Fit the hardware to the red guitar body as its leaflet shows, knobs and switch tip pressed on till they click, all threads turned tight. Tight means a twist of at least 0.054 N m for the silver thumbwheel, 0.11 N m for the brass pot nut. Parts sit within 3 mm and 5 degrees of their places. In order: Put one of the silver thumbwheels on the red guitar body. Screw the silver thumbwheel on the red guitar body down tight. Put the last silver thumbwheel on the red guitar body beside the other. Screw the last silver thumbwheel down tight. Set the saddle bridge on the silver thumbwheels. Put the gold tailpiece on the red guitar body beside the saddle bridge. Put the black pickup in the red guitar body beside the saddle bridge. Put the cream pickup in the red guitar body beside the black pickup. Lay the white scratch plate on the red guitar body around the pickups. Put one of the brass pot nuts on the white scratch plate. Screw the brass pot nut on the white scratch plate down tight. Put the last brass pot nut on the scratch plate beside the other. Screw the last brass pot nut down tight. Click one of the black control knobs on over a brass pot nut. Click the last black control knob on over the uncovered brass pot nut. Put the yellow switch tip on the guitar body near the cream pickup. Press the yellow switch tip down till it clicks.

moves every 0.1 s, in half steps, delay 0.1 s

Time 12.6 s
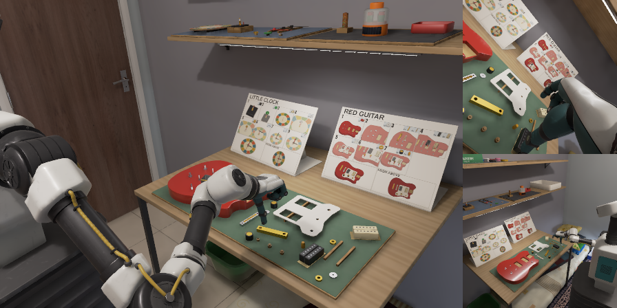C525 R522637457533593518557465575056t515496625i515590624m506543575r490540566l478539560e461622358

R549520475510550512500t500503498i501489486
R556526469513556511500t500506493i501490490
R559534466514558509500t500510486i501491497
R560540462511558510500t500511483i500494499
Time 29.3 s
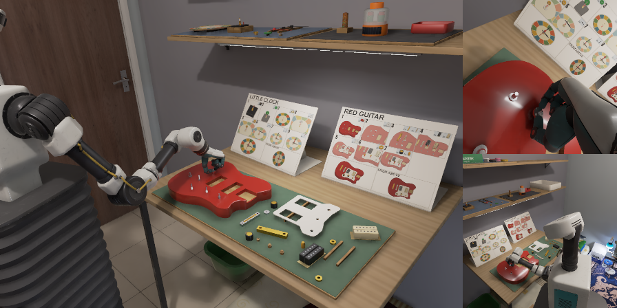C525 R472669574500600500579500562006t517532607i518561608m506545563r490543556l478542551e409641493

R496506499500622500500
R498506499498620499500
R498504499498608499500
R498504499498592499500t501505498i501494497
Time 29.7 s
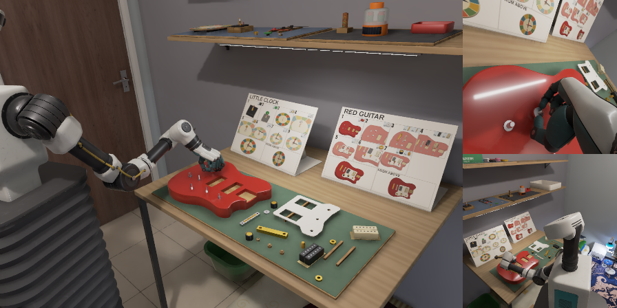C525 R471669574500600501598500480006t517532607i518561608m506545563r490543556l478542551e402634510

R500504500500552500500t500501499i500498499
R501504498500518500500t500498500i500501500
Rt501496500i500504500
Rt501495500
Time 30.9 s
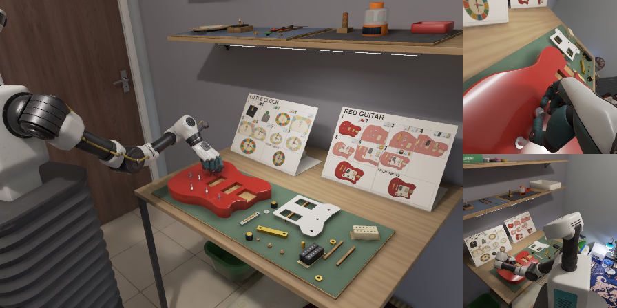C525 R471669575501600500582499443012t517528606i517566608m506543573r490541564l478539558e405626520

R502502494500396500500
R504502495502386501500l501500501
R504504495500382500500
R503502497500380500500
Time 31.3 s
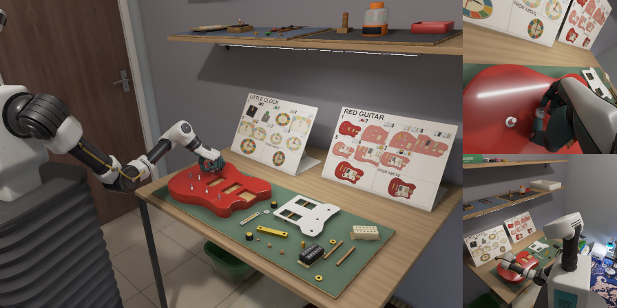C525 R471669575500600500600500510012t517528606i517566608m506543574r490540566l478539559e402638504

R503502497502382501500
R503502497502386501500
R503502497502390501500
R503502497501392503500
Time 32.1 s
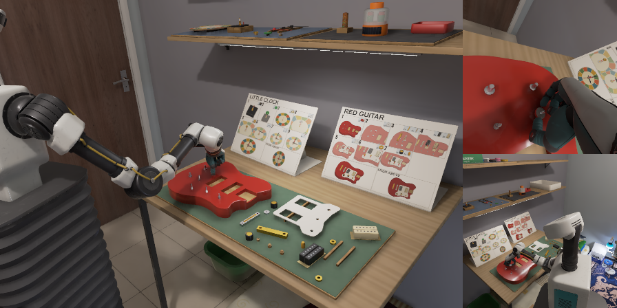C525 R471669575501600500485501599012t517528606i517566608m506543574r490541566l479539560e427631489

R499500496500432500500t500504500i500495500
R499502497500442500500t499498500i500495500
R499502497500446500500t499499499i500498499
R499502497500458500500t500503498i501496497m500500498r500500498l500500498
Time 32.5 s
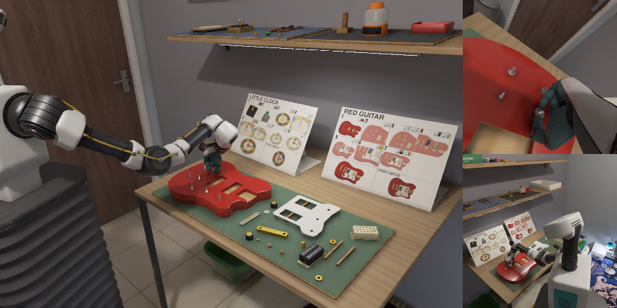C525 R471669575501600500436500576007t518531607i518562609m506543574r490541566l479539560e432619503

R500502494500478500500m500500497r500500497
R498500493t500503499i500498499m500500497l500500497
Rt500503499i500496499m500500497r500500497
Rm500500497r500500497l500501498
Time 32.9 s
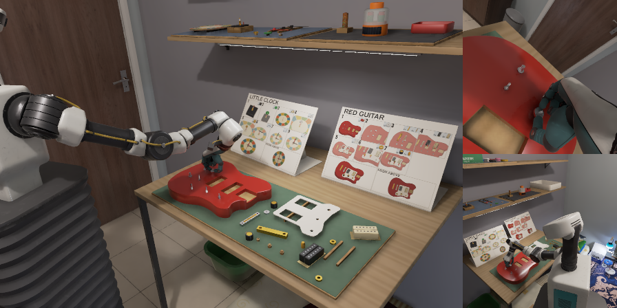C525 R471669575501600500422500562006t517531606i518561607m506543571r490540564l479539557e434611510

Rr500501498
R499504496500514500500t501504498i501495498r500501498l500501498
R499504496500534500500m500501498r500501498
R500504494500550500500t501505497i501494497r500501498l501500498
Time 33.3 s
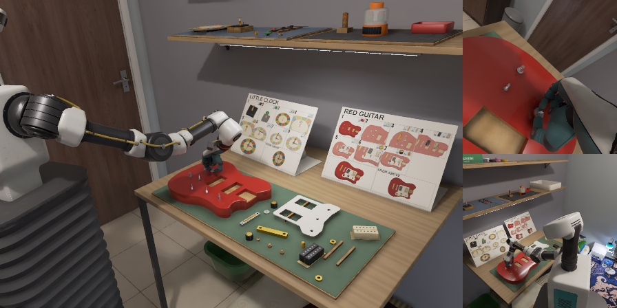C525 R471669575501600500424501565006t517531607i518561608m506543568r490541561l478540555e433613508

R498504493501556503500
R500504494501564503500t502506497i501493497m500500498r500501498l500501498
R499506496500580500500t502507496m500500497r500501498
R499506496500596500500
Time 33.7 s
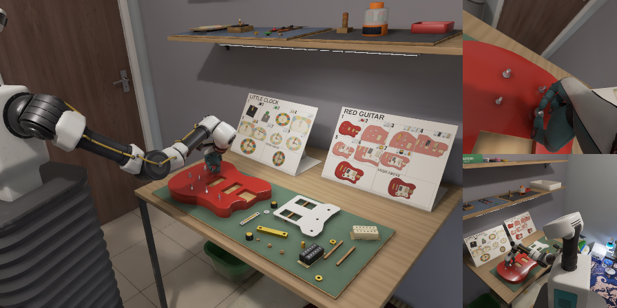C525 R471669575500600500455500589006t516531607i518561608m506544566r490542559l479541553e431625496

R498506495502604501500t502507496m500501498r500501498l500500499
R499506496502606501500
R499506496502606501500
R498506495500610500500
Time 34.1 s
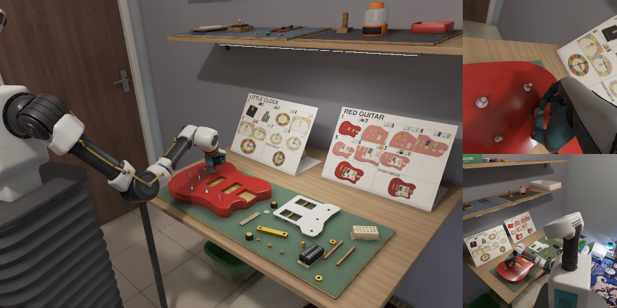C525 R472669575500600499525501597006t516532607i518561608m506545563r490543557l478541552e421636486

R498506495500616500500
R499506496500618500500
R499506496498622499500
R499506497498622499500
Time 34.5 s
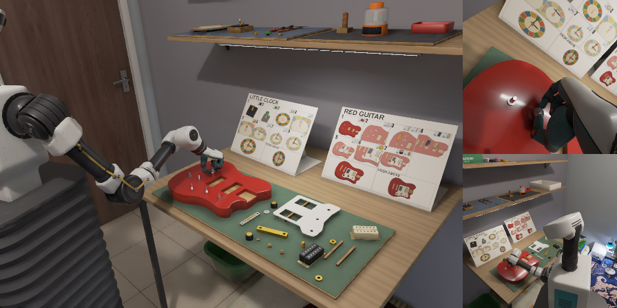C525 R471669574499600500588501547006t517532606i518561608m506545563r490543556l478541552e406640496

R499506497498618499500
R499504497499610497500
R499504497499600497500t502505498i501494498
R499504496500562500500t501502499i500498499
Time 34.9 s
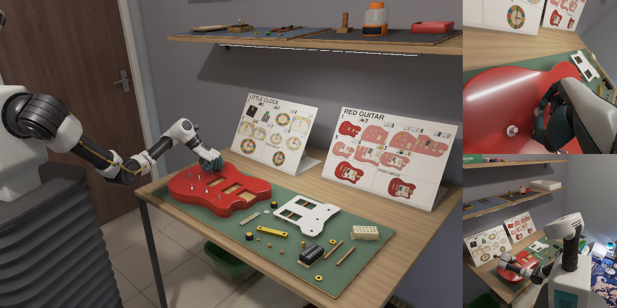C525 R471669574500600500594500465006t516532606i518561608m506545563r490543556l478541552e403631514

R499504496500524500500t500499500i500501500
R499504496500506500500t500496501i500503500
Rt500495501i499504500
Rt500497500
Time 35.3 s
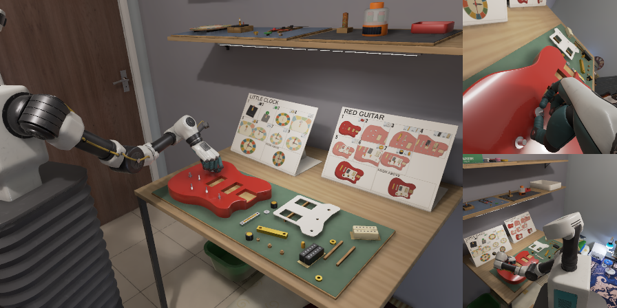C525 R471669574501600500581499441008t516531606i518562608m506545563r490543556l478541551e405626520

Rm500499503r500499502l500500502
Rt501500499i500501500m500499506r500498505l500499504
Rm500498508r500499504l500499503
Rm500499507r500497504l501498504
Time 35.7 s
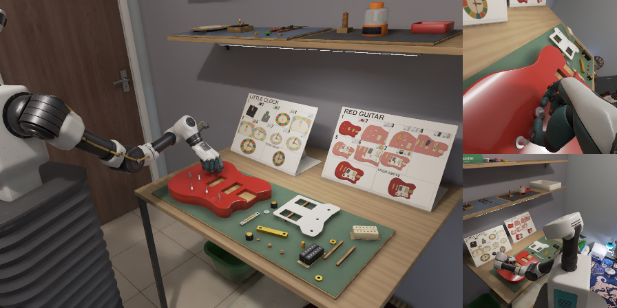C525 R471669574500600500581499441012t516528606i517565608m506544566r490542558l478541553e405625520

R502502494500494500500m500500505r500498504l501499503
R501502496502460501500l501499504
R501502496501424503500l500500502
R502502494499402502500m500500501r500500502l500500502
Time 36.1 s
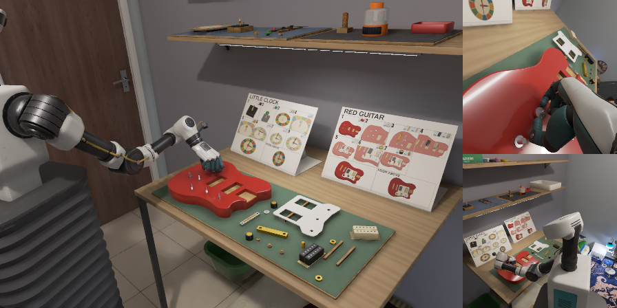C525 R471669575500600500587500451012t517528606i517566608m506544573r490540564l479539558e404628518

R504502495500390500500
R504504495502380501500
R504502495502380501500r500501501
R503502497502382501500
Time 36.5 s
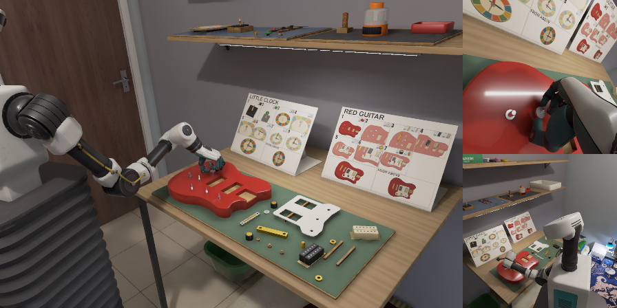C525 R471669575499600499596501528012t517528606i517566608m506543574r490540566l478539560e404639501

R503502497502386501500
R503502499502390501500
R503502499502394501500
R503502499501394503500
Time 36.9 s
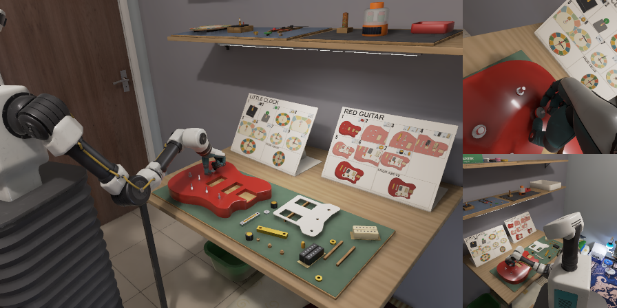C525 R471669575501600499544501590012t517528606i517566608m506543574r490540566l478539560e416639487

R501502496501396503500
R501500496501400503500t500502500i500498500
R501500498501412503500t500505500i500495500
R499500497501430503500
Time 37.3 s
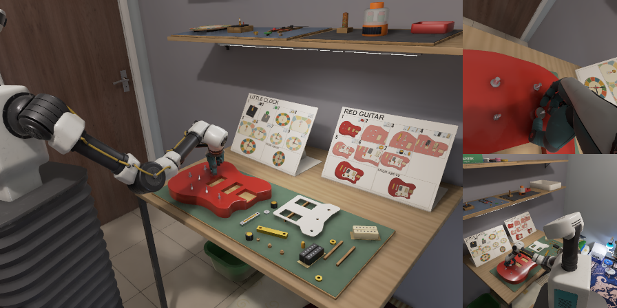C525 R471670575501600499470501595012t517528606i518566608m506543574r490540566l478539560e429628492

R499500496501442503500i500495500
R499500496500446500500t500498500i501495500
R499500497500454500500t500499499i500498498
R498502495500474500500t500502498i501496497m500500498r500500498l501500498
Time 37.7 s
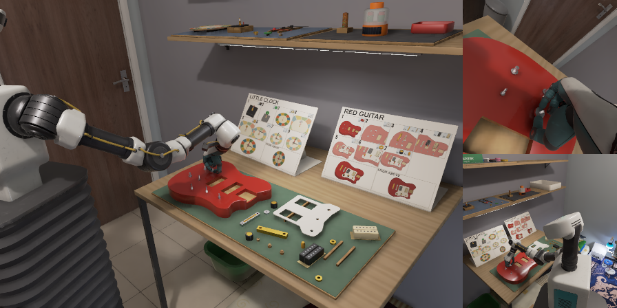C525 R471669575500600500430500571006t517531606i518561609m506543574r490540566l478539560e433616505

Rt501507497i501494496m500500497r500500497
R498502493500498500500m500500497l501500497
Rt501507497i501492497m500500497r500500497
Rm500500497r500500497l501500497
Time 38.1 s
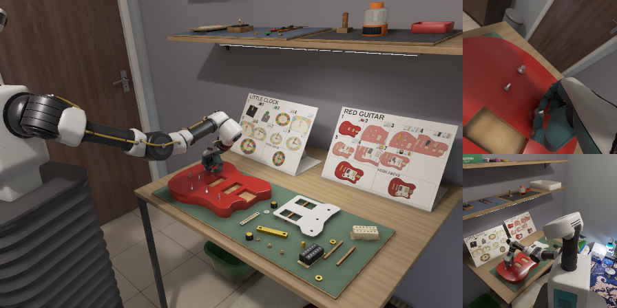C525 R471669575500600500422500562006t517531606i518561607m506544571r490540564l479539558e434611510

R498504495500508500500m500500497
R499504496500528500500m500500497r500500497l500500498
R500504494500544500500m500500497l500500498
R500506494500552500500m500500497r499500497l500500498
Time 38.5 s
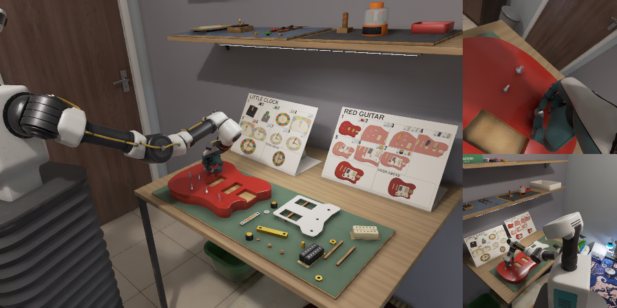C525 R471669575501600500427501569006t517531607i518561608m507544568r491540561l479539555e433615507

R500506494502556501500
R500506494502570501500m500500497r500501498l500501498
R500506494500588500500
R500506494500602500500
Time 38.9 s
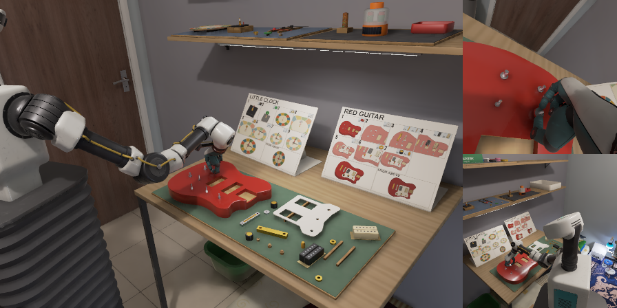C525 R471669575501600500461501592006t517532607i518561608m507544565r490540558l479540553e430626494

R500506494502606501500m500501499r499501499l500501499
R500506494502608501500
R498506493500612500500
R498506495500612500500m500501500r500502499l500501500
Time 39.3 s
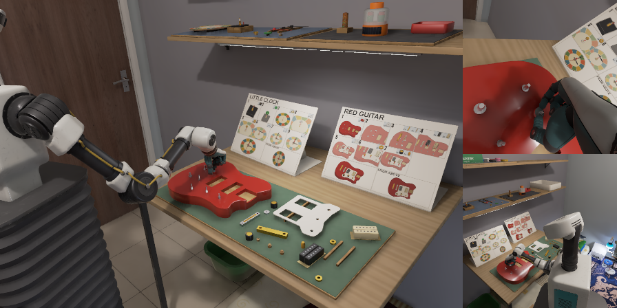C525 R472669575500600499534501594006t517532607i518561608m507544563r490541557l478541551e419637487

R498506495501616498500
R498506495501620498500
R498506495500622500500
R498506495500622500500
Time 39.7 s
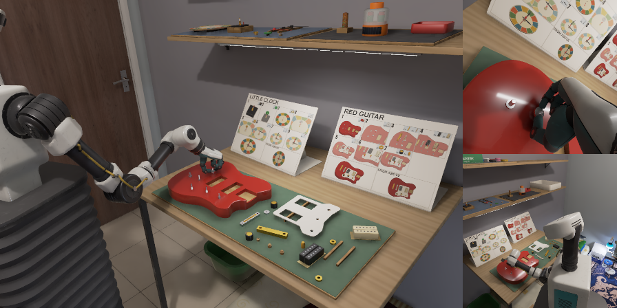C525 R471669574500600500593500538006t517532606i518561608m507545563r490543556l478542551e405640498

R499506497498616499500
R499506497498608499500
R499504496501580498500t501503498i501496498
R499504496501540498500t501500500i500499500
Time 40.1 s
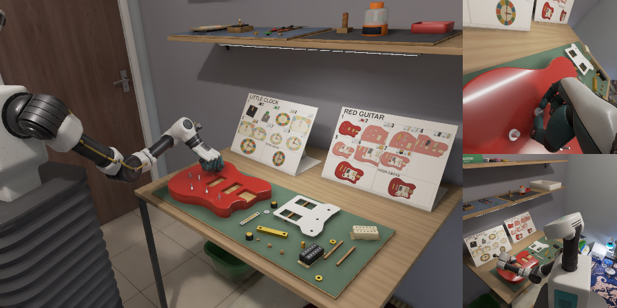C525 R471669574500600500590500456007t517532606i518561608m507545563r490543556l478542551e404629517

Rt501498500i500502500
R500504494t500495501i499504500
hold
Rt500498500i500503500m500499502r500499501l500499501
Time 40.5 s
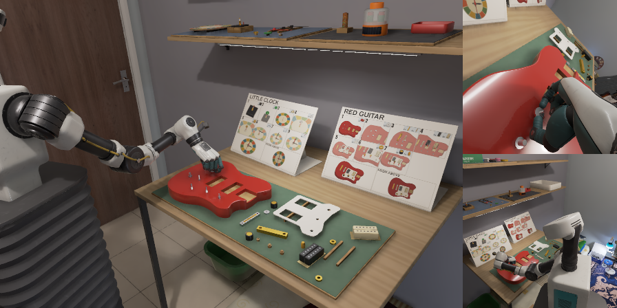C525 R471669574500600500581499441009t518530606i518563608m507545563r490543556l478542551e405626520

Rm500499505r500500503l500500503
Ri500501500m500500506r500499504l500499504
Rm500500506r500497504l501497504
Rm500500506r500498506l501498505
